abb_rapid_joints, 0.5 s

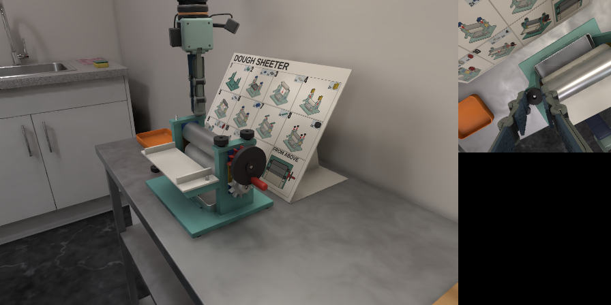R joints 5 45 50 90 -37 63 -110, 506 253 984, 0 0 -100, -26 -96 0, 24. Torso joints 386. Base. Camera 186 -389 1171, 49 78 -40, 84 -54 -2
MoveAbsJ [5.3,45.0,50.1,90.4,-37.3,62.6,-110.5], vmax, fine, tool0;
g_MoveTo 23.8;
Set_torso [386.3];
Set_base [0.0,0.0,0.0];

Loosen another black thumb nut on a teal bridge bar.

MoveAbsJ [3.8,43.1,47.1,91.0,-35.0,60.9,-99.0], vmax, fine, tool0;
g_MoveTo 36.0;
Set_base [0.0,0.1,0.0];
